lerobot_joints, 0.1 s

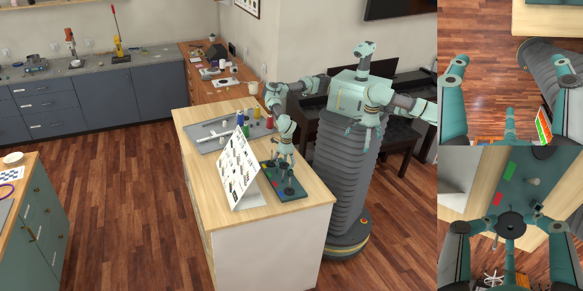R joints 99 24 -109 87 -107 89 68, 550 -119 151, 1 0 -100, -83 56 -1, 52, tips 0 -33 146, 30 17 146, -30 17 146. L joints 117 45 -87 113 -109 128 -64, 404 206 377, 0 0 -100, 0 -100 0, 142, tips 0 82 147, 71 -41 147, -71 -41 147. Torso joints 439. Base. Camera 1721 605 1232, -57 -59 -57, -70 72 -5
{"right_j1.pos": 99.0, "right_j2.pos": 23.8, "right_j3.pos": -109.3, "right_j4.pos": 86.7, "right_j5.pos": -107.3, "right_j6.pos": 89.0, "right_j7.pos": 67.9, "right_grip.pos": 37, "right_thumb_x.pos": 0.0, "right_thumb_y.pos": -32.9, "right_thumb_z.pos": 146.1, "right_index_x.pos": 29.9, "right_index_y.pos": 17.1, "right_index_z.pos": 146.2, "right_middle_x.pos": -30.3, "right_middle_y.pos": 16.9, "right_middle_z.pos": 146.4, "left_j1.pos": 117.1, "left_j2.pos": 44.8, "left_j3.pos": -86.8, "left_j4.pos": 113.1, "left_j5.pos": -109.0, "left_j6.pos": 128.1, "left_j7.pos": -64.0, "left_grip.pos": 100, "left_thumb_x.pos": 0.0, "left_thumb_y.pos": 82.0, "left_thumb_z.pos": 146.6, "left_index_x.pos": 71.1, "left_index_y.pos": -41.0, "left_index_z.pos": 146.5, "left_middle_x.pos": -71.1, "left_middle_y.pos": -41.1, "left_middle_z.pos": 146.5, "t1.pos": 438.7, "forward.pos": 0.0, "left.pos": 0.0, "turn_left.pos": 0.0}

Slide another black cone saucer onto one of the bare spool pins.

{"right_j1.pos": 97.2, "right_j2.pos": 23.7, "right_j3.pos": -109.6, "right_j4.pos": 86.4, "right_j5.pos": -108.2, "right_j6.pos": 87.5, "right_j7.pos": 68.7, "right_grip.pos": 26, "right_thumb_x.pos": 0.0, "right_thumb_y.pos": -23.3, "right_thumb_z.pos": 143.4, "right_index_x.pos": 18.4, "right_index_y.pos": 10.2, "right_index_z.pos": 142.5, "right_middle_x.pos": -19.0, "right_middle_y.pos": 9.3, "right_middle_z.pos": 143.1, "left_j1.pos": 117.1, "left_j2.pos": 44.8, "left_j3.pos": -86.8, "left_j4.pos": 113.1, "left_j5.pos": -109.0, "left_j6.pos": 128.1, "left_j7.pos": -64.0, "left_grip.pos": 100, "left_thumb_x.pos": 0.0, "left_thumb_y.pos": 82.0, "left_thumb_z.pos": 146.6, "left_index_x.pos": 71.1, "left_index_y.pos": -41.0, "left_index_z.pos": 146.5, "left_middle_x.pos": -71.1, "left_middle_y.pos": -41.1, "left_middle_z.pos": 146.5, "t1.pos": 438.7, "forward.pos": 0.1, "left.pos": 0.0, "turn_left.pos": 0.0}
